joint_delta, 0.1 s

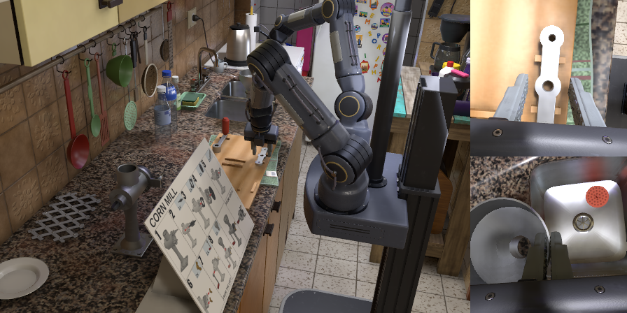R joints 15 17 -33 82 25 53 -59, 477 -525 209, 50 7 -86, 1 -100 -8, 4. L joints -24 49 19 109 -32 26 -24, 354 -122 42, 0 -36 -93, -100 0 0, 44. Torso joints 552. Base. Camera 68 1459 853, 21 -86 -46, -97 -25 3

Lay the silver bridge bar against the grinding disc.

R501500500499501502500496 L497508492502495489503500 B500500500
